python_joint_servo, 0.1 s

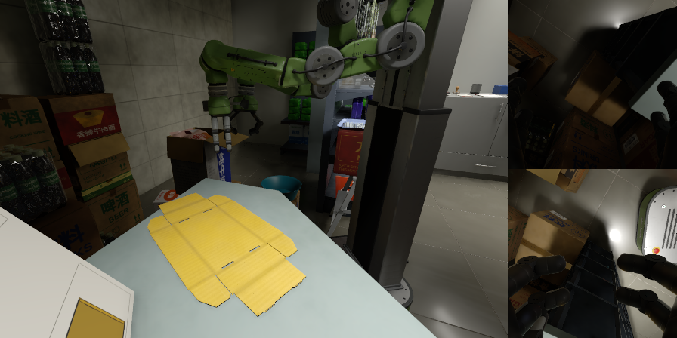R joints -15 -20 56 77 128 135 -35, 461 -100 79, 11 0 -99, -99 1 -11, 45, tips 18 -31 130, 18 30 131, -18 30 131, -18 -31 131. L joints -19 5 60 37 133 129 65, 542 36 90, -1 1 -100, -3 100 1, 126, tips 18 74 147, 18 -74 147, -18 -74 147, -18 74 147. Torso joints 752. Base. Camera 530 799 304, -11 -92 -38, -99 13 -2
right.servo_j([-0.270, -0.355, 0.975, 1.348, 2.229, 2.364, -0.609])
right.gripper.move(0.045)
right.move_thumb(0.018, -0.031, 0.130)
right.move_index(0.018, 0.030, 0.131)
right.move_middle(-0.018, 0.030, 0.131)
right.move_ring(-0.018, -0.031, 0.131)
left.servo_j([-0.339, 0.094, 1.039, 0.654, 2.329, 2.251, 1.134])
left.gripper.move(0.126)
left.move_thumb(0.018, 0.074, 0.147)
left.move_index(0.018, -0.074, 0.147)
left.move_middle(-0.018, -0.074, 0.147)
left.move_ring(-0.018, 0.074, 0.147)
torso.move(0.752)
base.move(0.000, 0.000, 0.000)

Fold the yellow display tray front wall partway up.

right.servo_j([-0.270, -0.360, 0.973, 1.351, 2.231, 2.359, -0.611])
right.gripper.move(0.046)
right.move_thumb(0.018, -0.031, 0.131)
right.move_index(0.018, 0.031, 0.131)
right.move_middle(-0.018, 0.031, 0.131)
left.servo_j([-0.341, 0.101, 1.032, 0.654, 2.343, 2.237, 1.111])
